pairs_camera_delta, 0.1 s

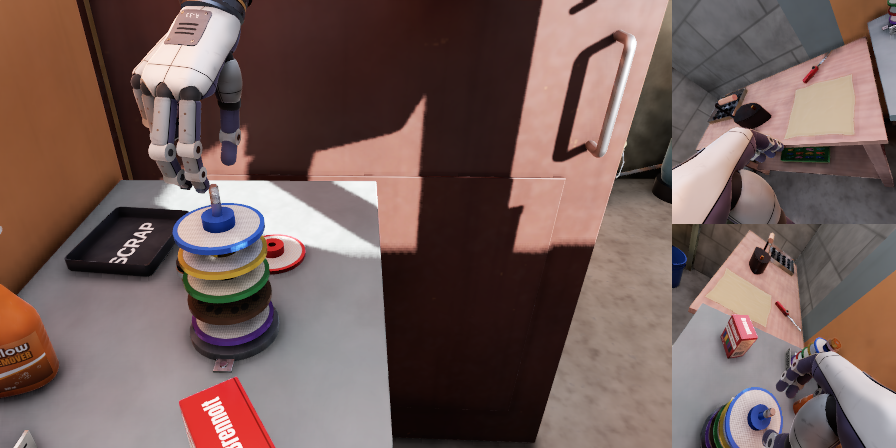R -120 -57 484, 1 86 51, -36 47 -80, 45, tips 15 17 124, 24 77 125, 6 77 125, -10 40 66, -22 39 59. L 249 172 82, 1 85 52, 85 -29 45, 96, tips 15 12 123, 21 -106 124, 4 -106 125, -13 -107 122, -28 -104 102. Base. Camera 410, -1 -85 -52

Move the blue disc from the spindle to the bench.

R: position x=+2 y=+27 z=+15 rotation rx=-0.1 ry=+0.1 rz=-0.1 grip=+1 thumb thumb_x=+0 thumb_y=+0 thumb_z=+0 index index_x=+0 index_y=+0 index_z=+0 middle middle_x=+1 middle_y=+0 middle_z=+0 ring ring_x=+0 ring_y=+0 ring_z=+0 little little_x=+0 little_y=+0 little_z=+0 | L: position x=+0 y=+0 z=+0
